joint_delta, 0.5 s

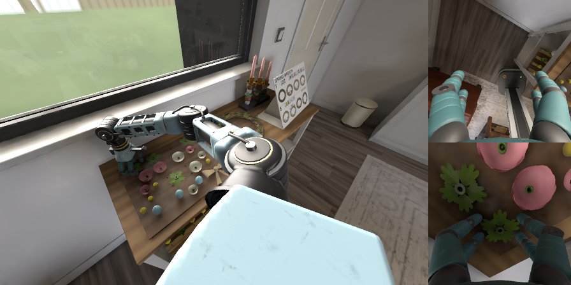R joints 69 41 -77 67 -104 83 89, 570 -296 30, -1 0 -100, -43 90 0, 55, tips 19 -36 131, 19 35 131, -19 36 131, -19 -36 131. L joints 112 36 -99 76 -74 98 -50, 543 199 283, 0 0 -100, 0 -100 0, 112, tips 19 66 131, 19 -66 131, -19 -66 131, -19 66 131. Torso joints 700. Base. Head -67 45. Camera 87 -75 582, 27 -65 -71, -92 -39 0

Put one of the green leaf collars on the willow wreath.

R494495498491497489497501t500500500i500500500m500500500r500500500 L500499500498500500499500 B500500500
